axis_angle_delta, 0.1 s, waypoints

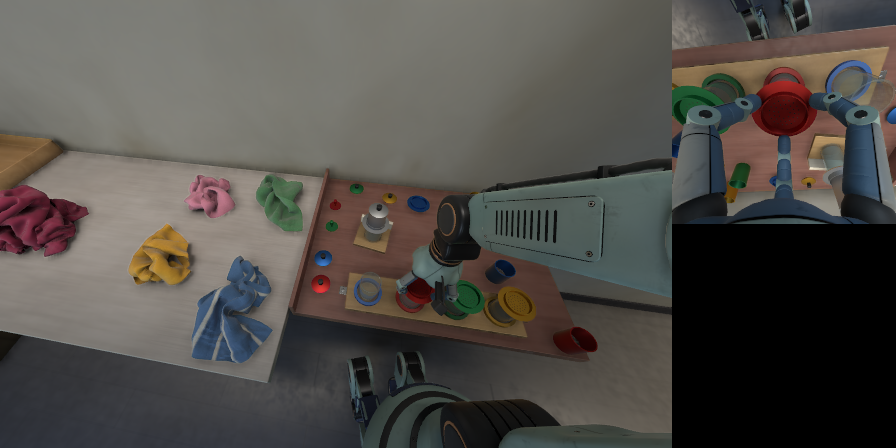R 233 -16 914, -1 0 -100, 76 65 -1, 63, tips 0 -38 147, 35 20 147, -35 21 147. Base. Camera 51 203 1426, 59 -6 -80, -10 -100 0

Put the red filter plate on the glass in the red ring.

position: 0.0 0.0 -0.2; rotation: 0.33 -0.14 0.93 0.7; gripper: 4.9; thumb: 0.0 0.9 -0.2; index: -1.3 -0.7 -0.3; middle: 1.3 -0.7 -0.3
base: 0.0 0.0 0.0
